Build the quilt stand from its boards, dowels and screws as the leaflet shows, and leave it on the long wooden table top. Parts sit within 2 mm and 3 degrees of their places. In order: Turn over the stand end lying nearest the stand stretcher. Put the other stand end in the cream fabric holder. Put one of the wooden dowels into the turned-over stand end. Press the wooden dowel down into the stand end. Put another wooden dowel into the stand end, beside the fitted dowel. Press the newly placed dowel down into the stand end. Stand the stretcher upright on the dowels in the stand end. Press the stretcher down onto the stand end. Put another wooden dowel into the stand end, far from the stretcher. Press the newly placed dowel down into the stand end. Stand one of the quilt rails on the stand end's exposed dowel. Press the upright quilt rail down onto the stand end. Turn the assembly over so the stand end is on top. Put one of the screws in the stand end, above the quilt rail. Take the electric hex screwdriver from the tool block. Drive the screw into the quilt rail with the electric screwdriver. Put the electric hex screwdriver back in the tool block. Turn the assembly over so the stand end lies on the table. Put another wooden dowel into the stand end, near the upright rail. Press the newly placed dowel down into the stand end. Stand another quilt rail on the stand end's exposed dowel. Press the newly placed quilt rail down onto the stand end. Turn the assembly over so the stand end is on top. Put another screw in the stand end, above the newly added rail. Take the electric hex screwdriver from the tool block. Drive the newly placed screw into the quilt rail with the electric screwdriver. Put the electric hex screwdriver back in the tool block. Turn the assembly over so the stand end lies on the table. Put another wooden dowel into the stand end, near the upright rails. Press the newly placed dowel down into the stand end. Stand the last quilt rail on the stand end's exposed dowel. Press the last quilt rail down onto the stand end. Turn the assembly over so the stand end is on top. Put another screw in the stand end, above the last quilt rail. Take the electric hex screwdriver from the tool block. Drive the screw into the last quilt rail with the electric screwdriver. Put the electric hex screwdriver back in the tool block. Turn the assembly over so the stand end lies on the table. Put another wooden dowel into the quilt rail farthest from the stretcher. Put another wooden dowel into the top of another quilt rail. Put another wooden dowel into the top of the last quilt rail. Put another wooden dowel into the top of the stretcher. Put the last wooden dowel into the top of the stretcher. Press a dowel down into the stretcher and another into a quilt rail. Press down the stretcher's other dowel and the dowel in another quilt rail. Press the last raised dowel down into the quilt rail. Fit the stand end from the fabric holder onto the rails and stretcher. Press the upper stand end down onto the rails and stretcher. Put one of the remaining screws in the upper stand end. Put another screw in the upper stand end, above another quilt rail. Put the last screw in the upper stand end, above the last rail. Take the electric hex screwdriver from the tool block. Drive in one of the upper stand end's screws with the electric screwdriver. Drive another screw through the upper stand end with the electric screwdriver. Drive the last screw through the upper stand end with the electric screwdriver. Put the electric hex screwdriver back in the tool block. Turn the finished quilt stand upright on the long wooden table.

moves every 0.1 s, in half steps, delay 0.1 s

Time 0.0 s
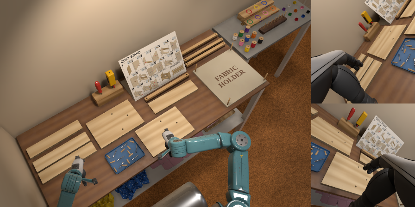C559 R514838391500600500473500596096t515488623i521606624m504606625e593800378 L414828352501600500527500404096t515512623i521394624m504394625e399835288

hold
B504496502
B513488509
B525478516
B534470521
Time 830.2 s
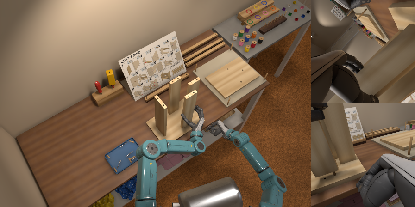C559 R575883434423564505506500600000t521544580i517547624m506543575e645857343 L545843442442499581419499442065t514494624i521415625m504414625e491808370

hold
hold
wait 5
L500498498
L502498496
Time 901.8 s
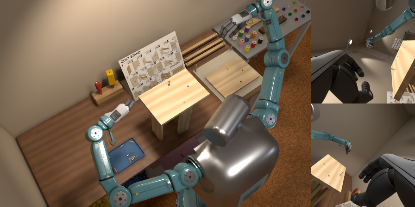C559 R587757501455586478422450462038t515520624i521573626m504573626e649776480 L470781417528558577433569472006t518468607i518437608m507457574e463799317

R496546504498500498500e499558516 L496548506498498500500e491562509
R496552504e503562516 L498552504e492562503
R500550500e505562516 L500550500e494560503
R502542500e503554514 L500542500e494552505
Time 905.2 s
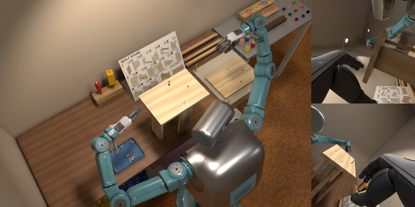C559 R587785501455587478422450462038t515520624i521573626m504573626e648813490 L469809418528557577435570471096t515511623i521399626m504394625e458836320

L447496528501486470500t500484501i500509500m500512500
L435494537501484462500t500488500i500510500m500512500
L426492542502482454500t500492500i501509500m500512500e490506521
L420492543502478450500t500496500i500503500m500505500
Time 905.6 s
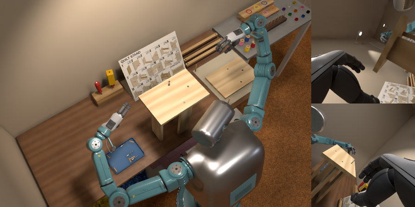C559 R587785501455587478422450462038t515520624i521573626m504573626e648813490 L456807425534548581460585466071t515495624i521410626m504408625e456838324

L418488543502478450500i500502500m500505500
L418492545502478450500i500502500m500503500
L420492547502478450500
L420492545502478450500t500497500i500499500m500501500
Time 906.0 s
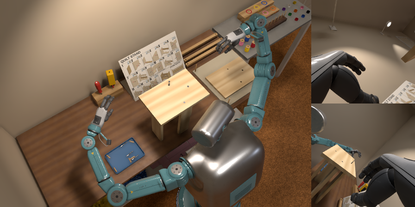C559 R587785501455587478422450462038t515520624i521573626m504573626e648813490 L439805434536535587498593464065t515493625i521413626m504413625e454840331

L420490543502478450500t500488500i500505500m500503500
L424492546502476450500t500499500i500499500m500501500
L439500557502476450500t500504500i500501500
L460510569502478452500
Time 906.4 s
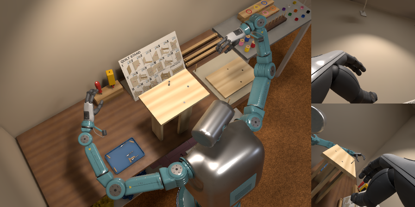C559 R587785501455587478422450462038t515520624i521573626m504573626e648813490 L423804447531519593542585468062t515491625i521413626m504414625e452842338

L485524585502480454500
L504532595502480454500
L515538602502480454500
L517538602502480454500
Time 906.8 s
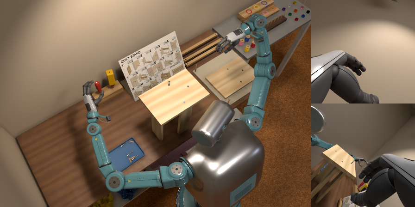C559 R587785501455587478422450462038t515520624i521573626m504573626e648813490 L423810467523509597572566477064t515493625i521414626m504414625e451846349

L517540604502480456500
L515538602502480456500
L515538602500480454500e521524602
L513536602500480454500e529516607
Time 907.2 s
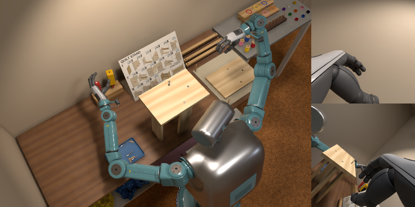C559 R587785501455587478422450462038t515520624i521573626m504573626e648813490 L425817485513503599590542487064t515493625i521414626m504414625e454853369

L513536602502478456500e540514614
L514536600502480456500
L513530587501482460500
L510524571501484468500
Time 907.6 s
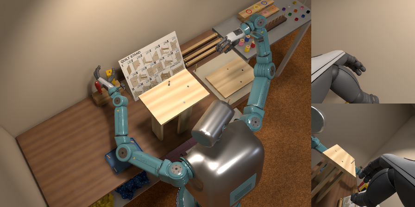C559 R587785501455587478422450462038t515520624i521573626m504573626e648813490 L427825506500500600599512500064t515493625i521414626m504414625e464855392

L506516551502488478500
L503510532501494486500
L501506514
L500500504500498498500
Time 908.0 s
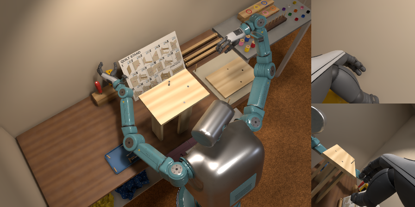C559 R587785501455587478422450462038t515520624i521573626m504573626e648813490 L428827514495500600600500505064t515493625i521414626m504414625e470853401

L500500500
hold
hold
L500510502
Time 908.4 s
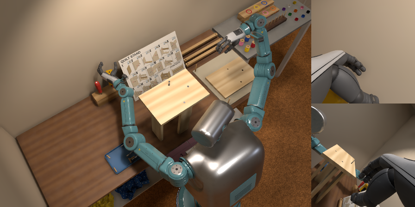C559 R587785501455587478422450462038t515520624i521573626m504573626e648813490 L428828514494500600600500506064t515493625i521414626m504414625e470853401

L502524504
L502540504
L500550502e503522494
L500558502
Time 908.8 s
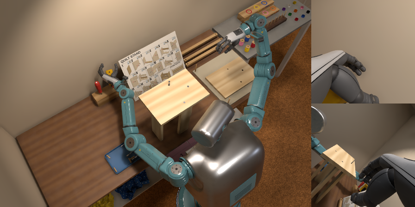C559 R587785501455587478422450462038t515520624i521573626m504573626e648813490 L428835514494500600600500506064t515493625i521414626m504414625e471857401

L500564500
L502568500e522548502
L500564502e530550507
L499548510e529530515
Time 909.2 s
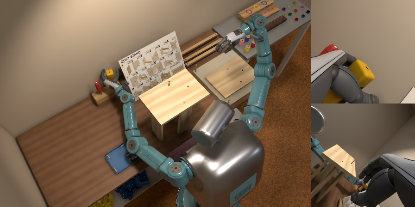C559 R587785501455587478422450462038t515520624i521573626m504573626e648813490 L428850515494500600600500506064t515493625i521414626m504414625e475865401

L499530516
L498512518
L499502516
L499498510
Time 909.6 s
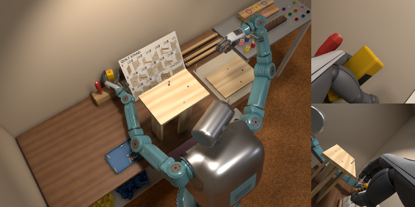C559 R587785501455587478422450462038t515520624i521573626m504573626e648813490 L428852518494500600600500506064t515493625i521414626m504414625e479865405

L500500504
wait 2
Lt500498500m500503500
Lt500496500i500502500m500505500
Lm500505500
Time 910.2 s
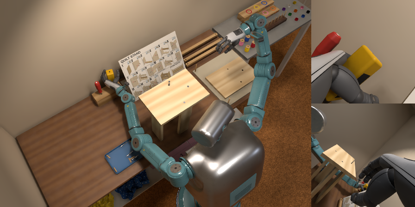C559 R587785501455587478422450462038t515520624i521573626m504573626e648813490 L428852518494500600600500506060t515491625i521415626m504418626e479865406

Lt500496500m500505500
Lt500496500i500503500m500505500
Lt500496500m500505500
Lt500501500i500503500m500505500
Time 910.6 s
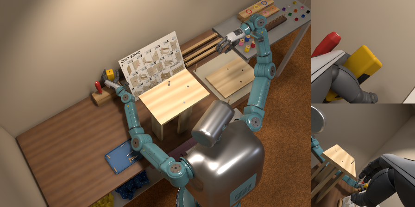C559 R587785501455587478422450462038t515520624i521573626m504573626e648813490 L428852518494500600600500506052t515487625i521417626m505423626e479865406

Li500504500m500505500
Lm500505500
Li500505500m500505500
Li500506500m500505500
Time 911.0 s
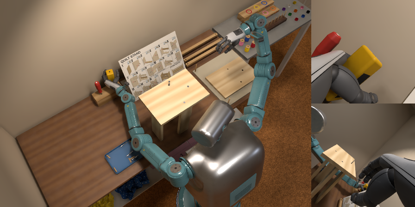C559 R587785501455587478422450462038t515520624i521573626m504573626e648813490 L428852518494500600600500506049t515489625i521422626m505429626e479865406

Li500506500m500505500
Li500507500m500505500
Li500508500m499506500
Li500508500m499506500
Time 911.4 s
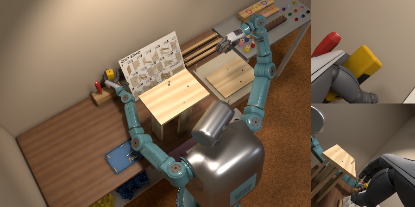C559 R587785501455587478422450462038t515520624i521573626m504573626e648813490 L428852518494500600600500506041t515489625i521430626m504435626e479865406

Li500508500m500506500
Li500508500m500506500
Li500503500m500506500
Li500501499m500506500
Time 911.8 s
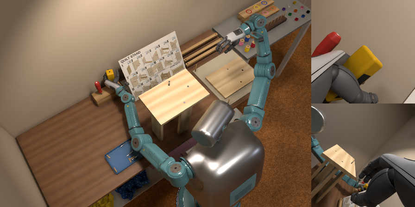C559 R587785501455587478422450462038t515520624i521573626m504573626e648813490 L428852518494500600600500506034t515489625i521437626m504443626e479865406

Lm500506500
Lt500488499i500509498m500503498
Lt501471495i499519494m501506496
Lt503458487i499527488m501510493
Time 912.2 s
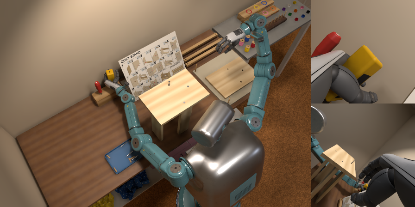C559 R587785501455587478422450462038t515520624i521573626m504573626e648813490 L428852518494500600600500506018t516478624i521443625m504449624e479865406

Lt504463486i498527486m501510494
Lt502478492i499525487
Lt501487496i500519491m500503498
hold
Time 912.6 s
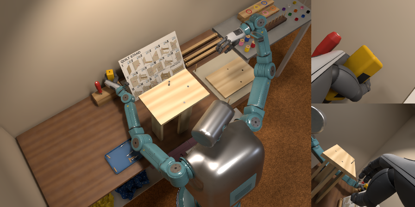C559 R587785501455587478422450462038t515520624i521573626m504573626e648813490 L428852518494500600600500506000t517461619i520448621m506456619e479865406

Lt501485494
hold
hold
L502498496504500500500t501485494i500518492m500503498
L503496492508500499500
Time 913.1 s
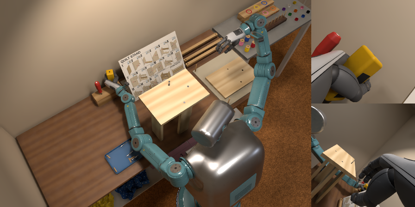C559 R587785501455587478422450462038t515520624i521573626m504573626e648813490 L428852518494500600600500506000t517461619i520448621m505457619e479865405

L501492492
L500486496i499520490m499501499
L500480498502500500500
L500478500t501484494i499518492m499502499
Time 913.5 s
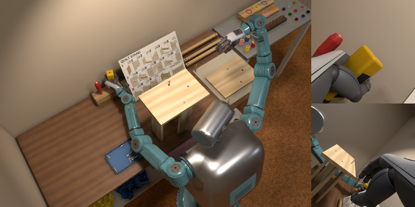C559 R587785501455587478422450462038t515520624i521573626m504573626e648813490 L428850517494496600600499506000t516462619i521449621m505457619e479866404

L500476500
L500474500
L500472500498500500500t501484494i499519491m501502498
L500470500
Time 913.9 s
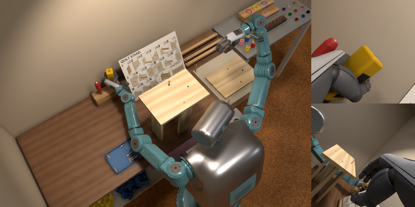C559 R587785501455587478422450462038t515520624i521573626m504573626e648813490 L428846517494495600600500506000t516462619i521448621m504457619e478864405

L500468500t500484494m500503497
L500466500i499518492m499501500
L500466500
L500464500
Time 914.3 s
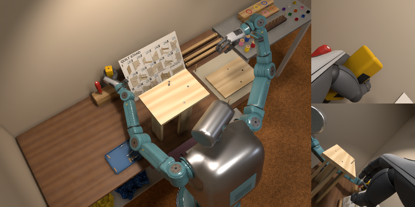C559 R587785501455587478422450462038t515520624i521573626m504573626e648813490 L428839517494496600600499506000t516462619i521449621m505457619e477861405

L500464498m500503498
L500464498e492478501
L502476500e494482499
L502490500e496492500
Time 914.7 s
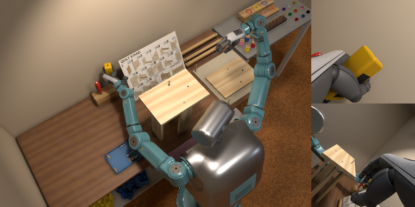C559 R587785501455587478422450462038t515520624i521573626m504573626e648813490 L428832517494495600600500506000t516462619i521448621m505458619e476857406

Lm500503497e498498500
hold
hold
hold
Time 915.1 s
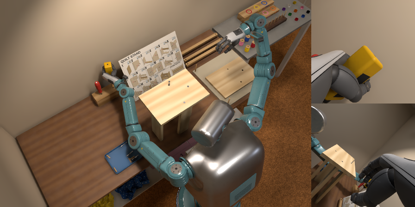C559 R587785501455587478422450462038t515520624i521573626m504573626e648813490 L428832517494496600600500506000t516462619i521448621m505458618e476857406

L504496480t500485494i499518492m500504497
L510492459
L514486431
L519482415t500485495i499520491m500504497e458536428
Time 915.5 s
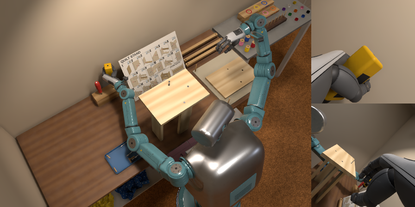C559 R587785501455587478422450462038t515520624i521573626m504573626e648813490 L429831511494496600600500506000t516462619i520448622m505458617e471862399

L520478405496500502500e453526418
L522472406492504503500i499518492m500505496e453508418
L521458416481510508500i499517493e451476421
L520444429469518515500e448442427
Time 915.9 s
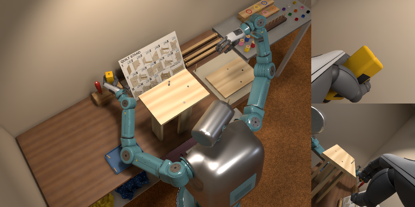C559 R587785501455587478422450462038t515520624i521573626m504573626e648813490 L434826492496499600600501504000t515462619i521448622m505459617e462864382

L524442436460524521500t500485495i499518492e450424431
L530450436456528524500i500520491m500505496e460422432
L538458433456530524500e470426433
L544462430458532524500e477434436
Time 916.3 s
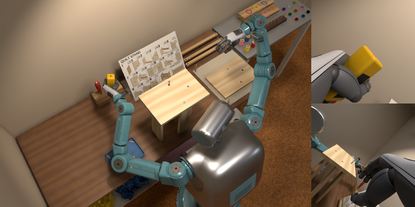C559 R587785501455587478422450462038t515520624i521573626m504573626e648813490 L440816479510527596598515485000t516463619i520448622m505459617e453849369

L551472424460534525500e483444436
L553480420462536525500i499518492m500506495
R500498500 L557486415464538525500
L560490413466538525500
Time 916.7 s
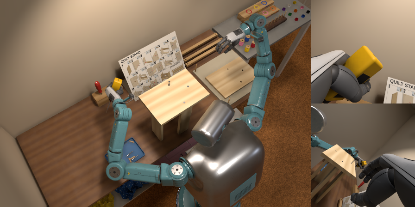C559 R587785501455587478422450462038t515520624i521573626m504573626e648813490 L451812462524554581587525457000t516463619i521448622m505459617e451840356

L560494411468540525500
L560498409470540524500
L560500409474540522500t499486495m500506494
L562502409476540520500
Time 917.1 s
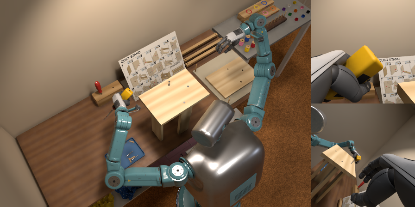C559 R587785501455587478422450462038t515520624i521573626m504573626e648813490 L464813443532574559567527430000t516463619i522448622m505459616e451836345

L562504409478540518500
L558506411481540516500e508488453
L551506422485536515500
L542504435489530511500
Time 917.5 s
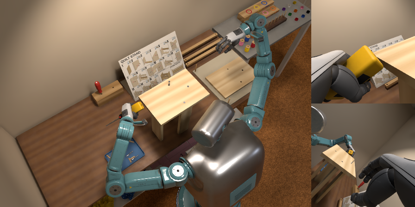C559 R587785501455587478422450462038t515520624i521573626m504573626e648813490 L477815423535585539541523412000t516463619i522448622m505460616e453834336

L530502454491522507500
L519500471494516503500t499486496i497518491m500507494
L509498487
hold
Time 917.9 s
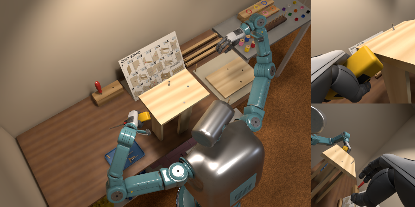C559 R587785501455587478422450462038t515520624i521573626m504573626e648813490 L483816414535589529527521406000t516463620i522449621m505460615e454833333

hold
hold
hold
L500496500500500502500
R502494498 L500490498i498516493m501507494
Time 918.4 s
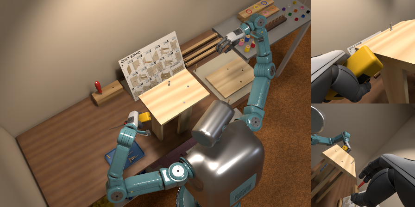C559 R587785501455587478422450462038t515520624i521573626m504573626e648813490 L483816414535589529527520406000t516463620i522450621m505461615e454833333

R502482496e500484496 L500480496e502488504
R502470496e501470492 L502470496e502478502
R503458494502500500500e499458490 L504458496502500502500e506466503
R502454498e495450488 L502452498e505462506
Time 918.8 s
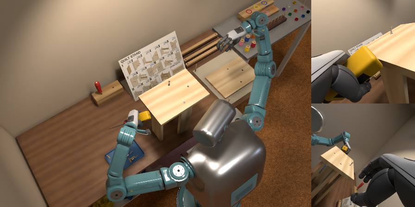C559 R588779500455587479422450462038t515520624i521573626m504573626e647807489 L483810414535589530526521406000t516463620i521449621m505461615e454829334

R500444500e491440485 L500442500e505454512
R502440498e489436485 L500438498e505452514
R500446498e493442485 L500444498e507454509
R500452500e495444486 L500450500e508454503
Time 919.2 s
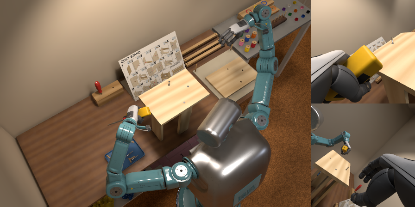C559 R588767500455587479422450462038t515520624i521573626m504573626e645794486 L483798413535589530526521406000t516463620i521449621m505461615e455819336

R500454502e497446486 L500454500e508456501
R500454502e497448488 L500454500e508456501
R500452500e495446488 L500450500e508454503
R500454500e495446488 L500450500e508454501
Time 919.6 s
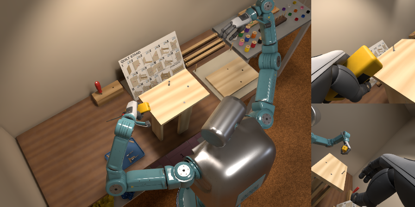C559 R588757500455587478422450462038t515520624i521573626m504573626e644782483 L483788413535589530526521406000t516463620i521449621m505461615e457810336

R500456502e497448488 L500454500e508454499
R500456502e495446488 L500454502t497485495m500507493e508456501
R500454502e495444488 L500452502e508454503
R498452500e493442485 L500452500e508454503
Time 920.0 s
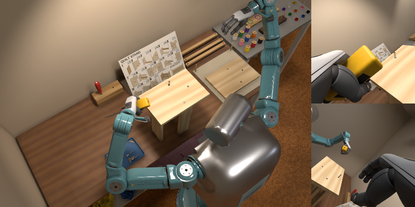C559 R588747501455587479422450462038t515520624i521573626m504573626e643771480 L483778414535589530526521406000t516463620i521449621m505461614e459800336

R498454502e493444487 L500452500e508454503
R500454502e491444487 L498452500e506454503
R500458502e493448489 L498456502e506458503
R498466502e499456492 L498464502e506462499
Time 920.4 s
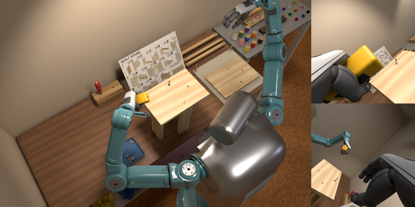C559 R587738501455587479422450462038t515520624i521573626m504573626e641759478 L483769414535589530526521406000t516463620i521449621m505462614e460791337

R498478502e502470496 L500476502498500500500e504472498
R500488502e500484498 L500488502e502488500
R500496502 Le500498504
R498500502498500500500
